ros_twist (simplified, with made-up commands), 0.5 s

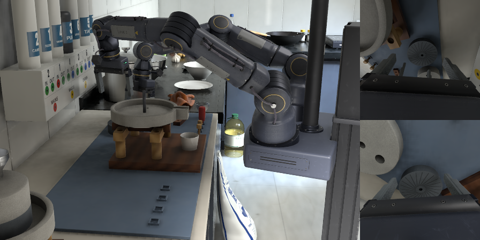R 595 95 77, 5 16 -99, -95 30 0, 110. L 604 230 182, -1 -18 -98, 100 -3 0, 110. Base. Camera -246 1548 565, 40 -87 -30, -91 -42 0

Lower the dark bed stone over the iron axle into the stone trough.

right_twist: {linear: {x: 0.000, y: 0.001, z: -0.001}, angular: {x: 0.00, y: 0.00, z: 0.00}}
right_gripper: {position: 0.109}
left_twist: {linear: {x: 0.061, y: -0.034, z: -0.144}, angular: {x: 0.01, y: 0.00, z: -0.46}}
left_gripper: {position: 0.110}
cmd_vel: {linear: {x: 0.000, y: 0.000}, angular: {z: 0.000}}
